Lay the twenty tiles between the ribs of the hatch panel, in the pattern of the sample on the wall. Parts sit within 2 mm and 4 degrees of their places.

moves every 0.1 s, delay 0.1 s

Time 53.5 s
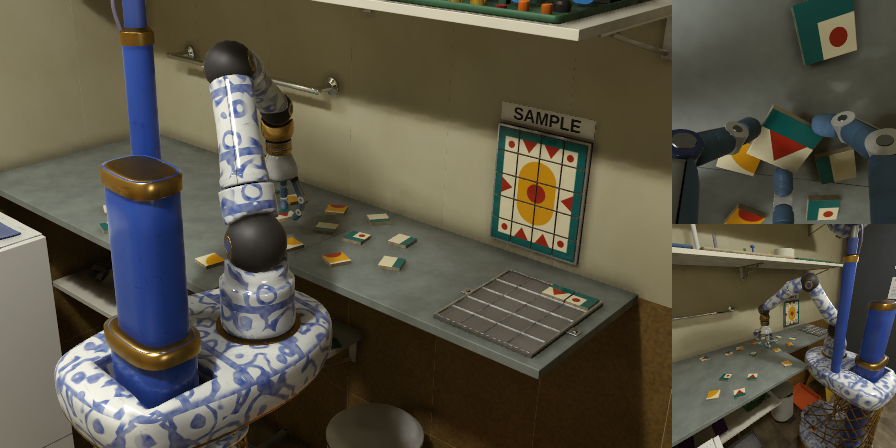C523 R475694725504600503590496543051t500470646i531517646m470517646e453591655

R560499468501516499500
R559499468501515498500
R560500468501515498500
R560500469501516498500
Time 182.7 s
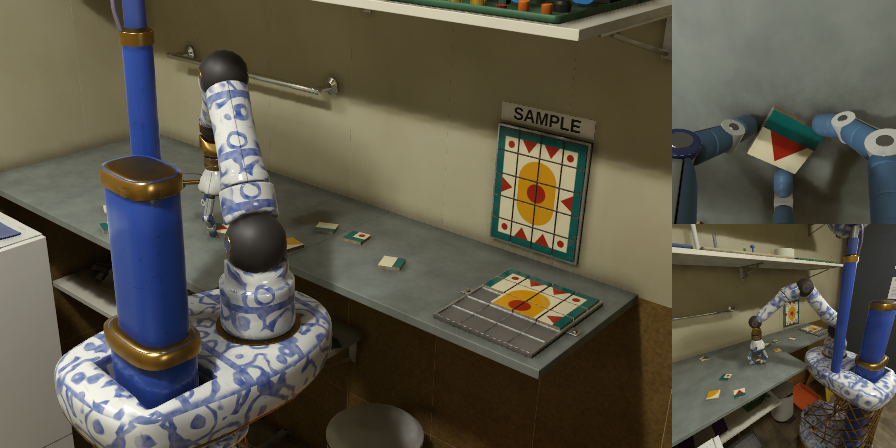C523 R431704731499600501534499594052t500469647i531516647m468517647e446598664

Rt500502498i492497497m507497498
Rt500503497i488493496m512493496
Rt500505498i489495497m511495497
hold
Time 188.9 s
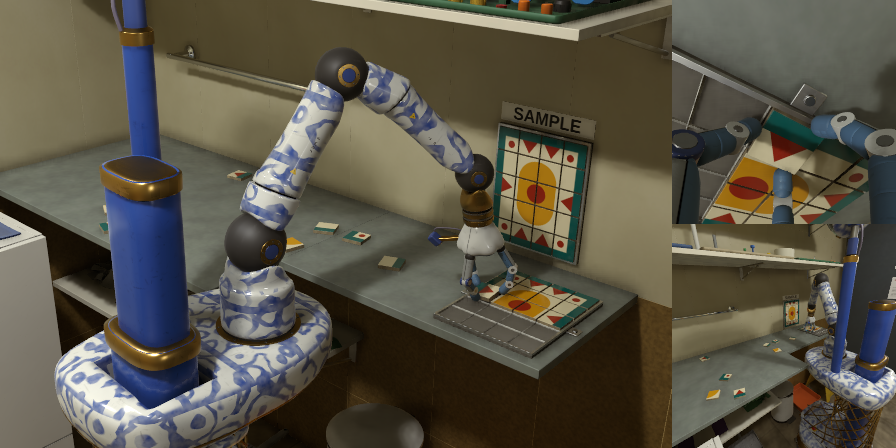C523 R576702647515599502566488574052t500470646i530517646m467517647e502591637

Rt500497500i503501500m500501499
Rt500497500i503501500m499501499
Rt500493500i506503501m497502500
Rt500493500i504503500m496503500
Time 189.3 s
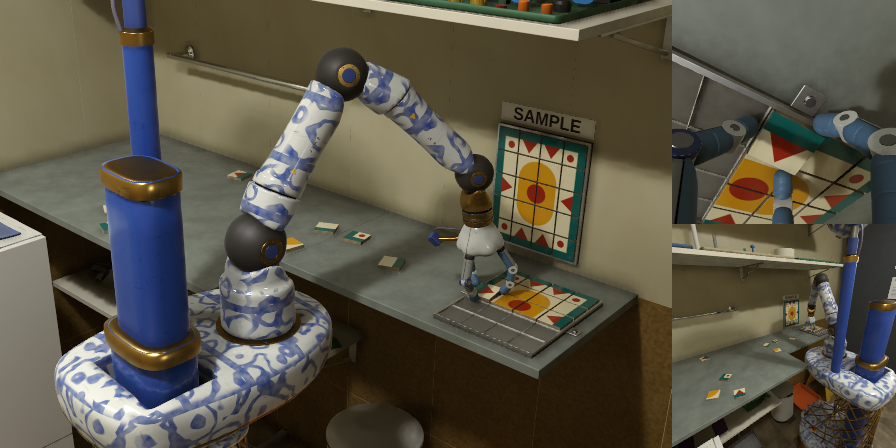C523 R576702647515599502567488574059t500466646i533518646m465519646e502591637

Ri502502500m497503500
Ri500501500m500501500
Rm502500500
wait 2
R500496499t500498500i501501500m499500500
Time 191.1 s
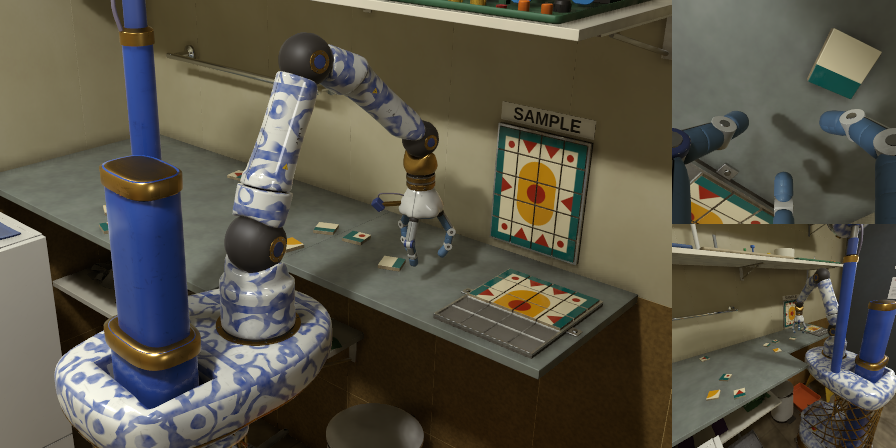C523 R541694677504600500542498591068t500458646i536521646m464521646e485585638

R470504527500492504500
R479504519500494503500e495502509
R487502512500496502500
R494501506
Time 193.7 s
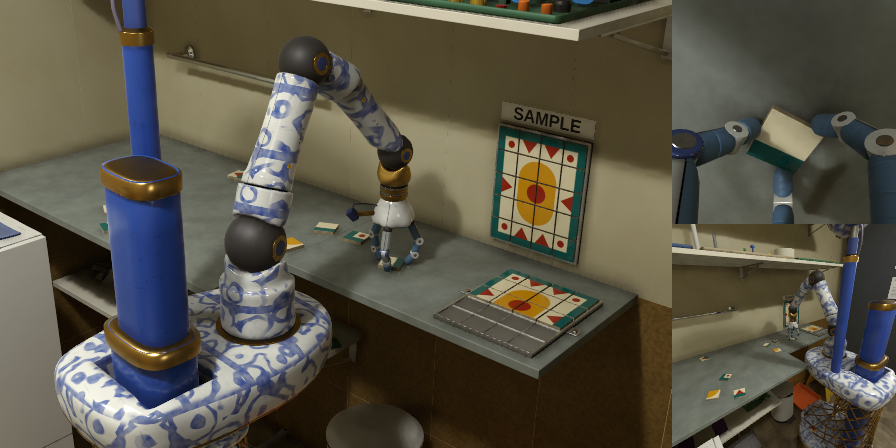C523 R531705685500600502534498594051t500470645i530517646m469517646e485588645

Ri490496498
hold
hold
R500496500
R501490499
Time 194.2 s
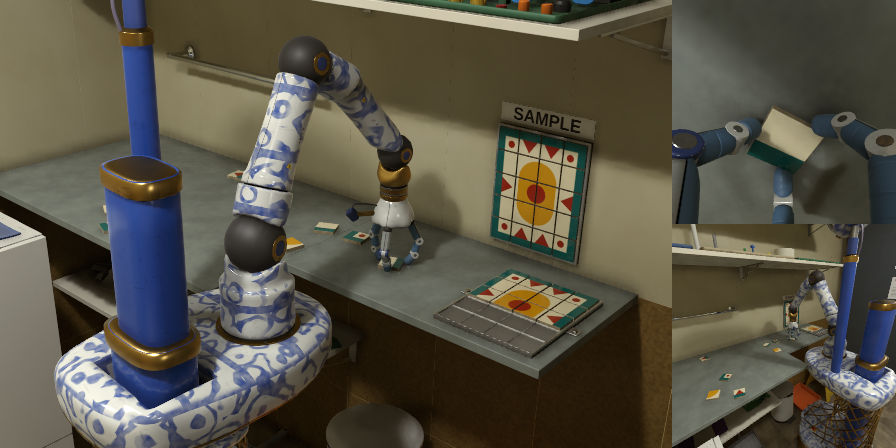C523 R531704685500600502534498594051t500470646i531517646m469517646e485588645

R504482495500501500500
R509478489500502500500
R517479480499503499500
R525483473499504498500
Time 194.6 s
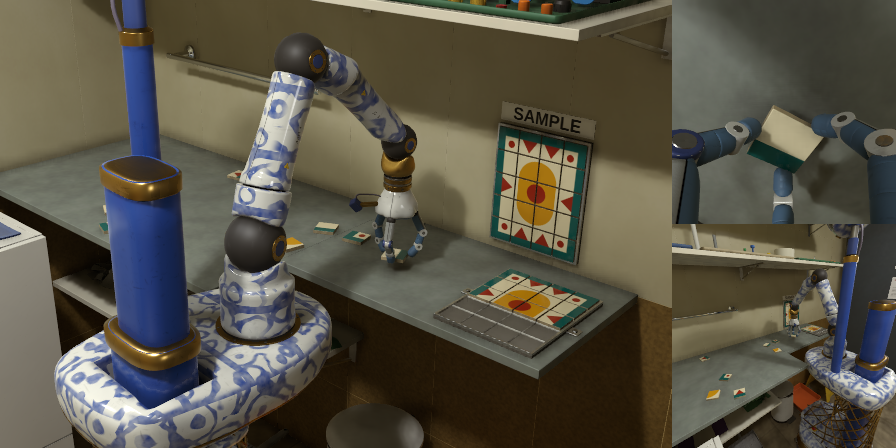C523 R535697681501600501536498593051t500470646i531517646m469517646e484585640

R532490464499505498500
R538495457499506498500
R540499454499507498500
R541500453499507497500
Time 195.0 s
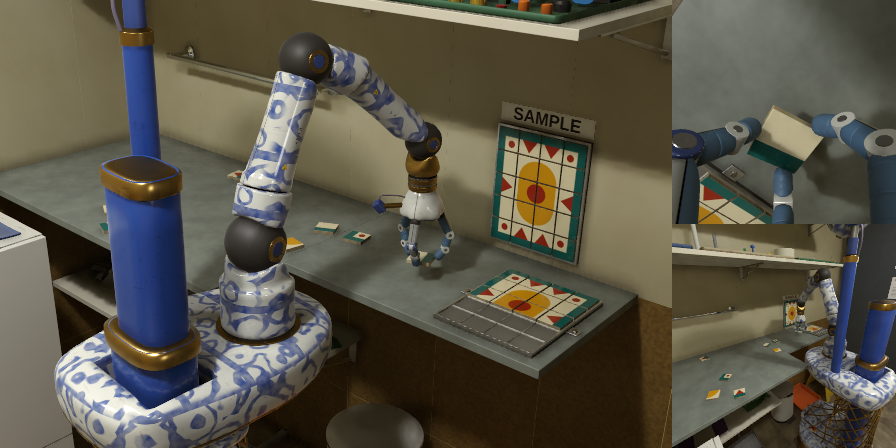C523 R550694664504600500544498590051t500470646i531517646m469517646e488585636

R540500453499507497500
R541500453499508497500
R540500454499507497500
R541500453499507497500
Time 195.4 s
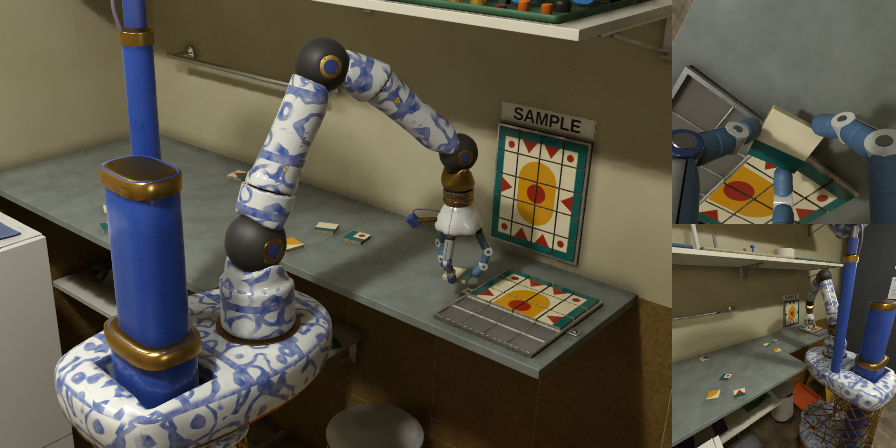C523 R567694645507600499553497585051t500470646i531517646m469517646e496587633

R540500453500507497500e523510497
R540500454500507496500
R540500454499507496500
R540500454499507496500
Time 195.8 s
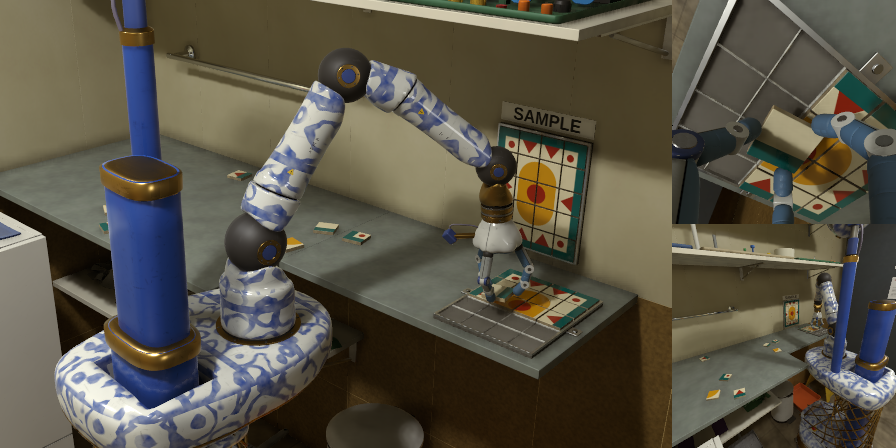C523 R584694625511599498561495579051t500470646i531517646m469517646e507592631

R535501461500506497500
R527502469500505497500
R518501479
R512500487500502498500
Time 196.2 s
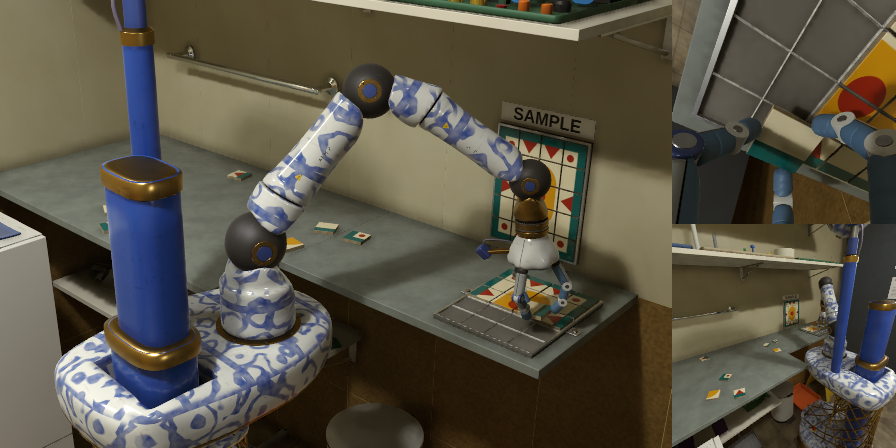C523 R596695612514599497566493575051t500470646i531517646m469517646e516597627

R506500494t500504499m511496497
hold
hold
hold
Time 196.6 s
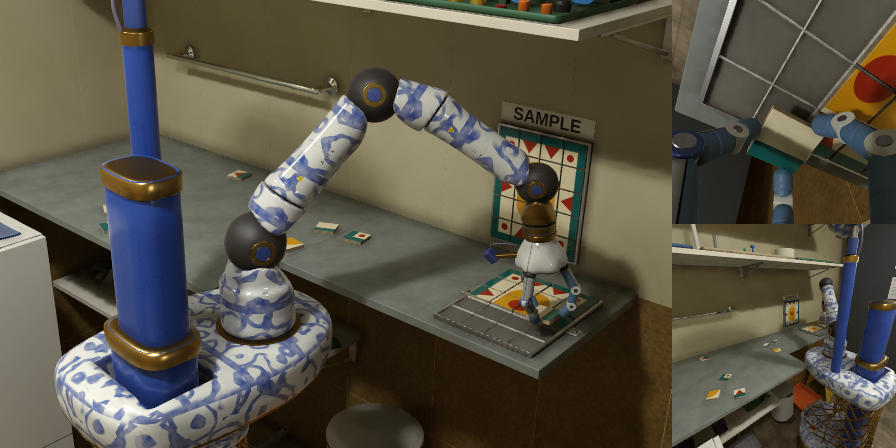C523 R597695610515599497567492574051t500470646i531517646m469517646e517598626

R500506499500500499500
R499513499
R499515499501500499500
R500513500
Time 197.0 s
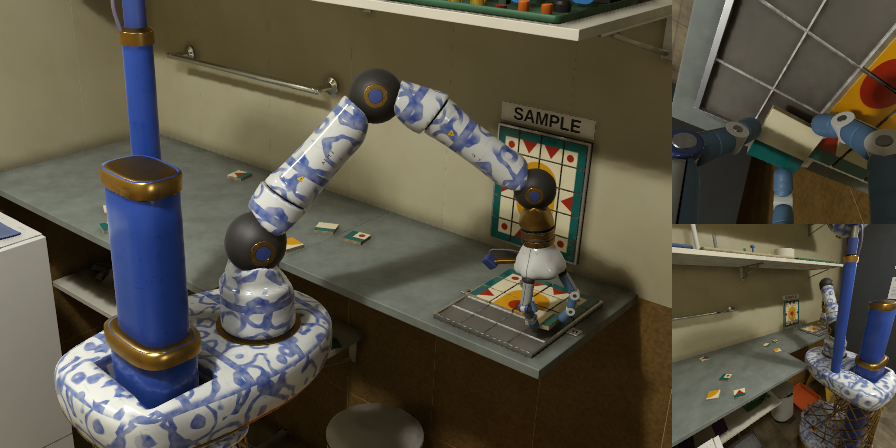C523 R597699610516599498567491574051t500470646i531517646m469517646e518598626

R499509500
R499506500
R497503500
R497501500i489497497
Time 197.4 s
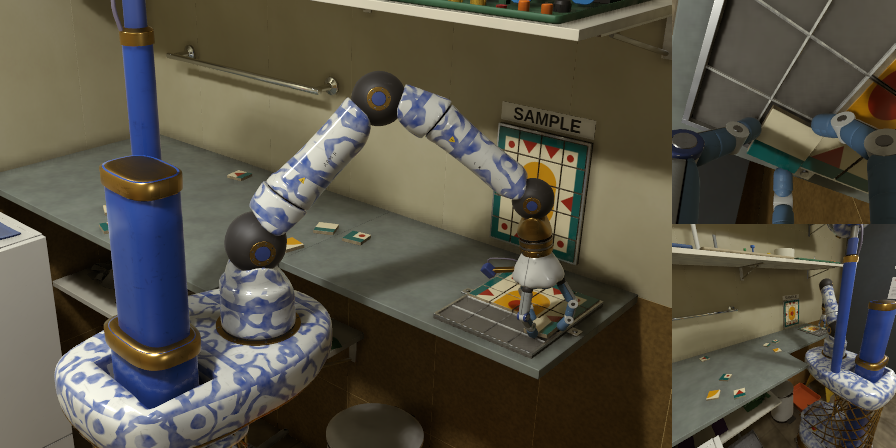C523 R597702610516599498567491574051t500470646i531517646m469517646e518599626

R498500500501500502500
R500500499502500505500
R501501499502500507500
R501502500502500506500t500503499i492497498m509497498
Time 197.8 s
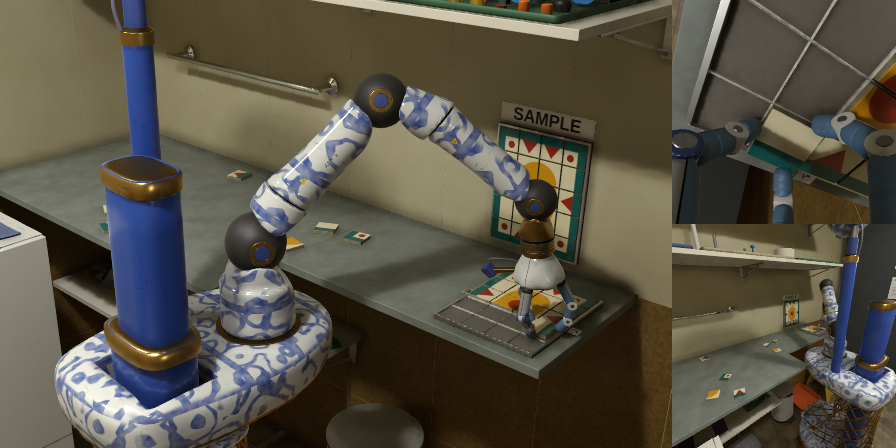C523 R597702610510599500567493574051t500470646i530518646m469517646e521601625

Rt500501500i497499500m503499500
R500500500501500501500t500499500i501500500m499500500
Rt500499500i501501500m499501500
Rt500498500i501501500m499501500
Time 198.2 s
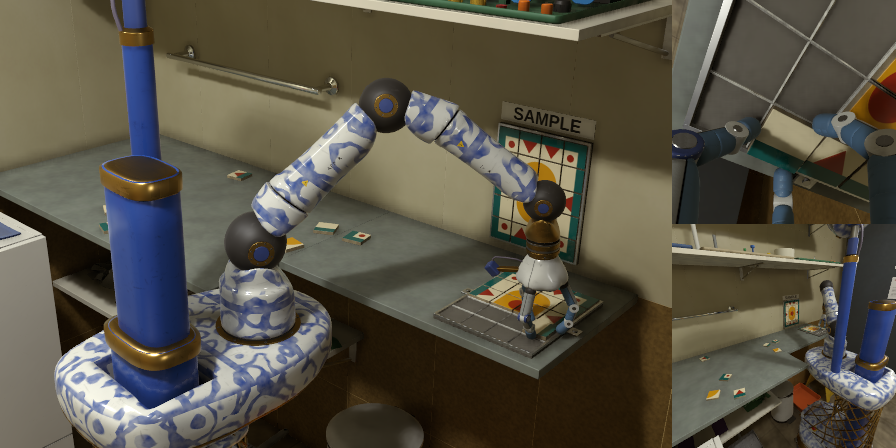C523 R597702610508600501567494574053t500469646i532518647m468517647e522602624

Rt500497500i502501500m498501500
Rt500493500i504503500m495503500
Rt500493500m495504500
Rt500494500i502501500m495504500
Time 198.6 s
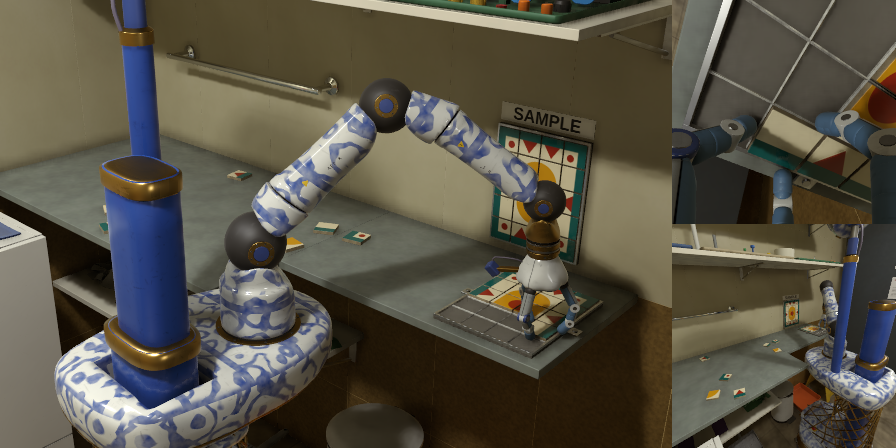C523 R597702610507600501567494574063t500463646i535520647m464520646e522602624

Rm499502500
Rm502499500
hold
Rm502499500
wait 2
R500496500t500498500i501501500m499501500
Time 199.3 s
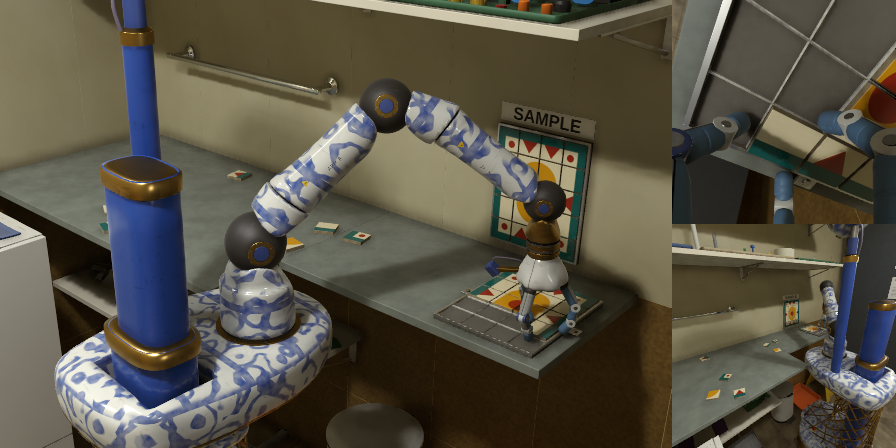C523 R597702610507600501567494574065t500460646i535520647m464520647e522602624

R499491501
R495485506500502501500
R491481512500505501500
R484478522500508500500
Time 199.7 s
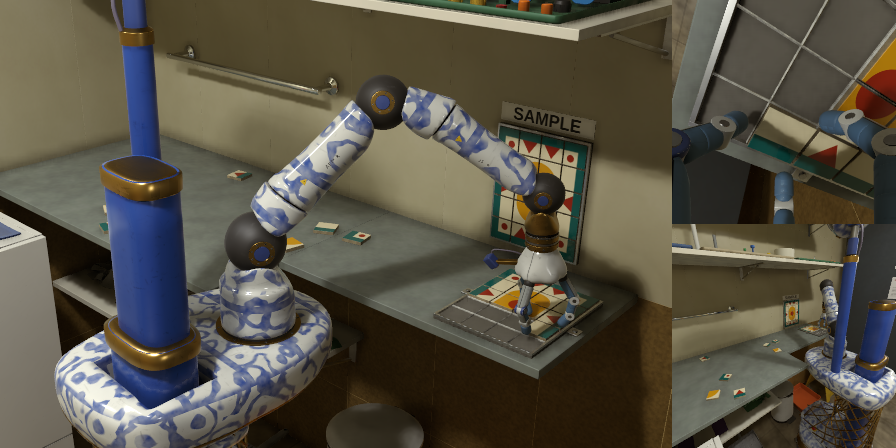C523 R595697612507600501569494572068t500458646i536521647m464521647e519599625

R476479532500511501500
R467482543501515501500
R462487550501518501500
R459490554501519501500
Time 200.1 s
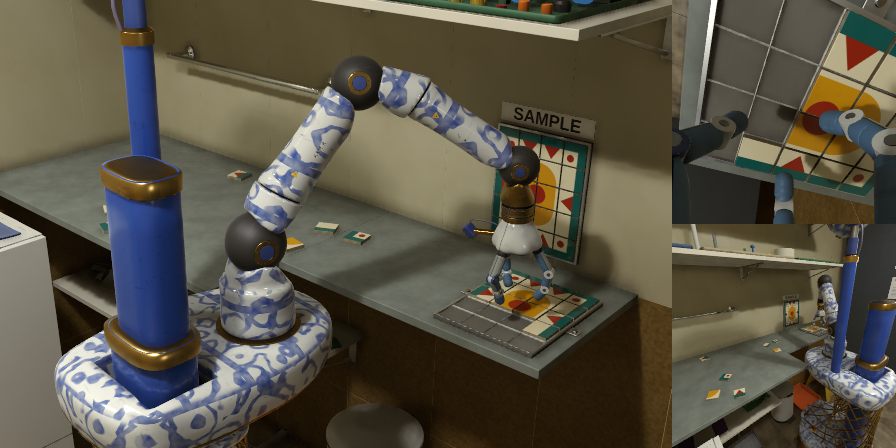C523 R582690629507600501582494556068t500458646i536521647m464521647e505591631

R459491555501520502500
R459493555501520502500e468491515
R459495555501520502500
R459497555501519502500
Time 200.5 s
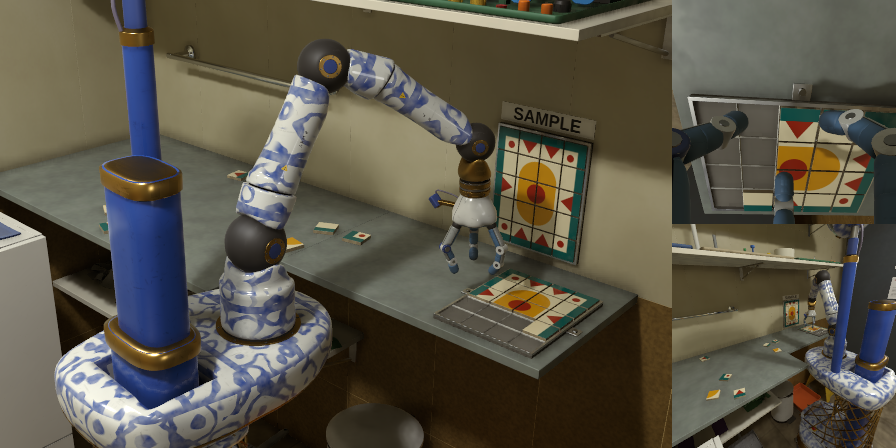C523 R565687652505600501595495530068t500458646i536521647m464521647e491587637

R460498554501519502500
R459500554501519501500
R459501554501519501500
R459502554501520501500
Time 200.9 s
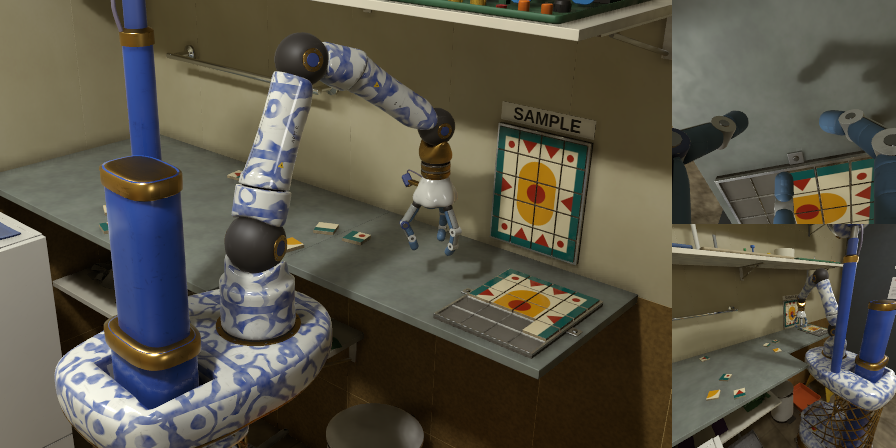C523 R548687674504600500600496504068t500458646i536521647m464521647e482585641

R460504554500520502500
R459506555500519501500
R459507554501519501500
R459509554502520501500
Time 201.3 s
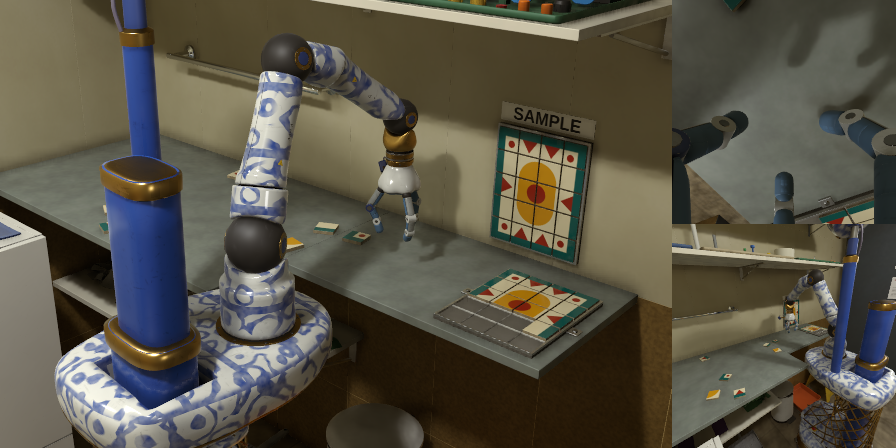C523 R530689697502600499597498476068t500458646i536521647m464521647e476588650

R460512553501519501500e483514530
R465513546501516501500e484515528
R472512537501513501500
R481509525501509501500
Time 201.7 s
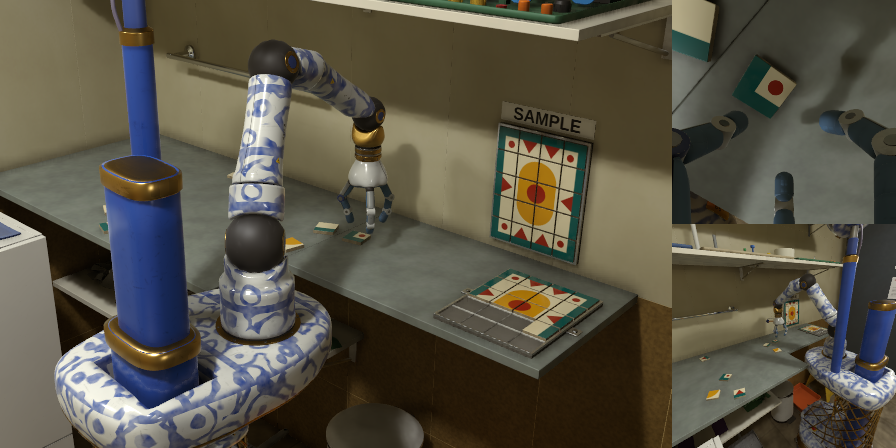C523 R516694716500600499588499453068t500458646i536521647m464521647e469594661

R488506516501506500500
R495503508
R499501502
hold
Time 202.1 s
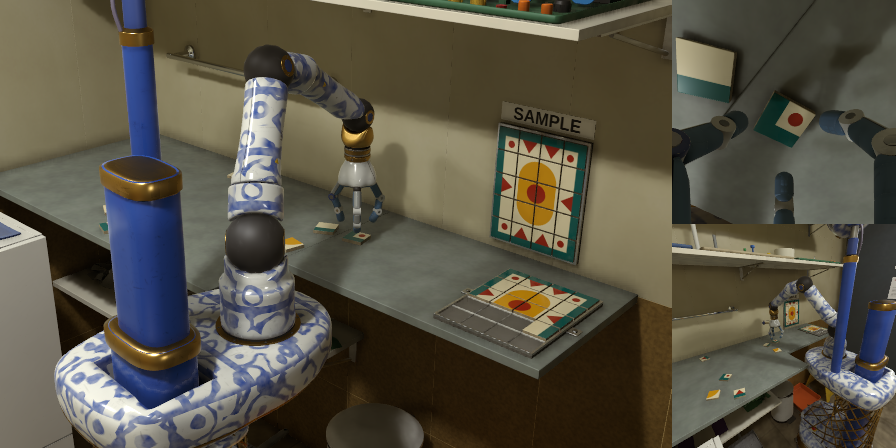C523 R512696720500600500586500448068t500458646i536521647m464521647e468596664

hold
R499509500
R499518501501500501500
R499521501
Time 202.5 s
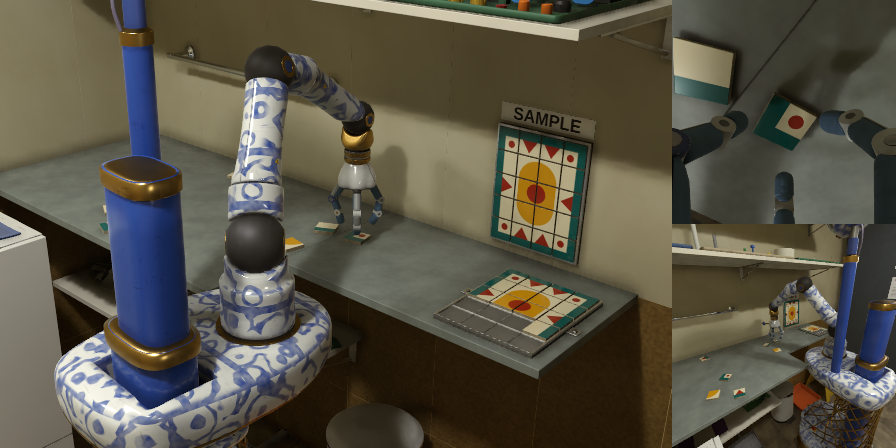C523 R512699720500600500586500449068t500458646i536521647m464521647e468597665

R501517500
R500513499
R500509499
R500504500
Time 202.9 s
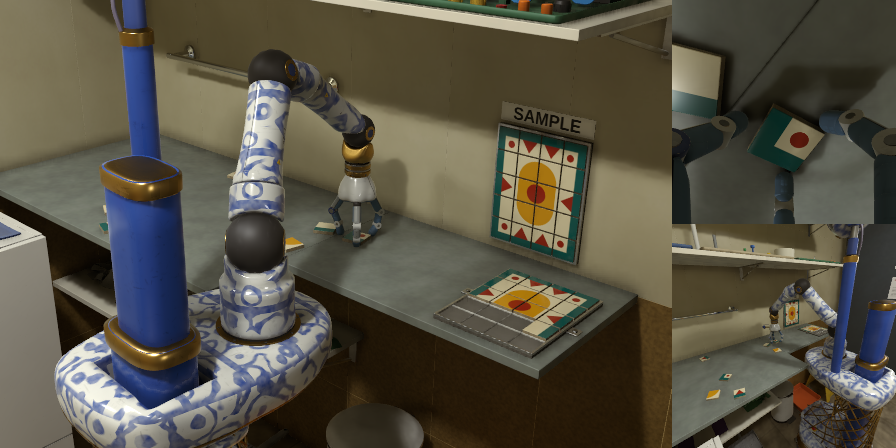C523 R512705720500600501586501448068t500458646i536521646m464521646e469599667

hold
Rt500505500i495498500m504497500
Rt500510500i491495500m510494500
Rt500511500i490494500
R499503500t500511500i490495500m510495500
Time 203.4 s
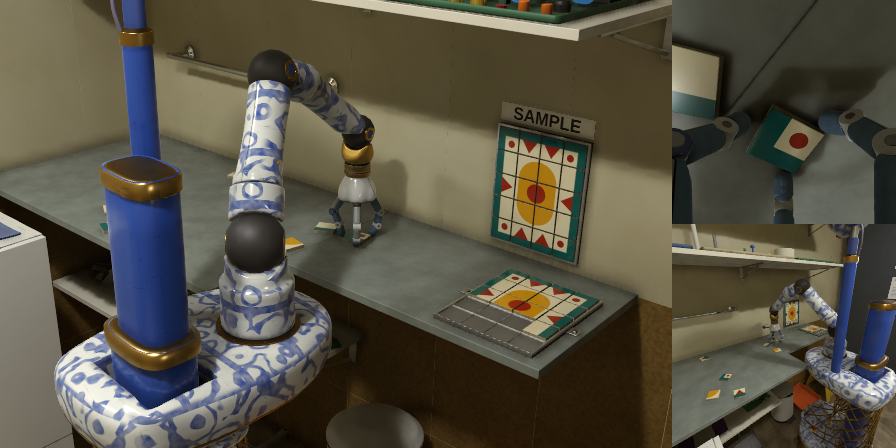C523 R512705720500600501586501448059t500465646i533519646m466519646e469599667

Rt500511500i499500500m504498500
Rt500501499i496498499m505498499
Rt500501498i490495497m509495497
Rt500500498i487493496m510494497
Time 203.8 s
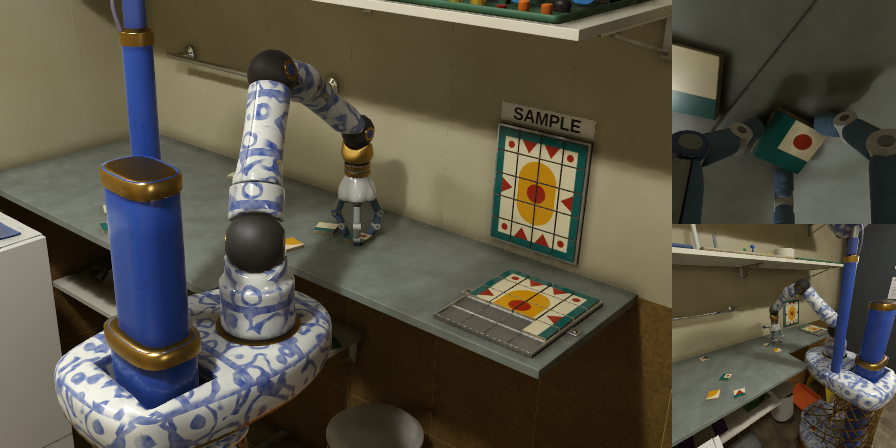C523 R512705720500600501586501448052t500471646i532518646m469518646e469599667

Rt500505498i488494497m511494497
Rt500505499
hold
hold
R499497501
